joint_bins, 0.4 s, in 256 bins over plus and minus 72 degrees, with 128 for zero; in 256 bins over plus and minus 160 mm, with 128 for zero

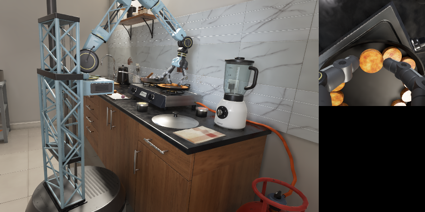R joints 26 26 3 105 0 59 -154, 599 -229 1011, -14 8 -99, -64 75 16, 40, tips 0 -33 175, 30 111 168, 0 30 178, -30 100 174. Torso joints 481. Base. Camera -464 -1168 1157, 68 69 -23, 72 -69 7

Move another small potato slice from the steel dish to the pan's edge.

128 128 128 128 128 128 128 42 128 128 128 128 128 128 128 128 128 128 128 128 128 128 128 128
